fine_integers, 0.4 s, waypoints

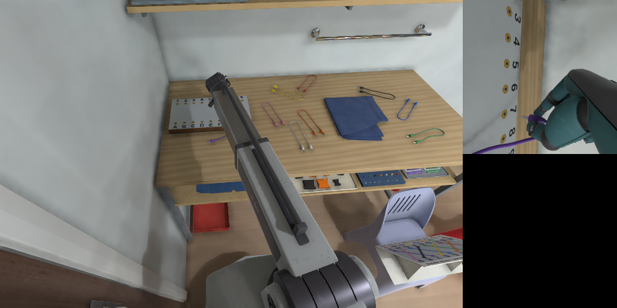R 922 125 923, 37 -56 -74, 81 58 -4, 0, tips 17 39 122, 16 61 122, 7 33 72, -8 30 65, -17 31 58. Base. Head -5 53. Camera 28 166 1606, 60 -5 -80, -8 -100 0
92204,12491,92319,11113,21962,-4780,0,1663,3855,12235,1587,6120,12205,693,3280,7189,-760,2954,6478,-1732,3097,5779,0,0,0,-808,9291

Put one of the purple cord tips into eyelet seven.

92397,12470,89712,10957,21858,-4861,0,1746,4582,12023,1685,5634,12108,694,3279,7494,-860,2952,6710,-1632,3097,6079,-7,10,0,-814,9291
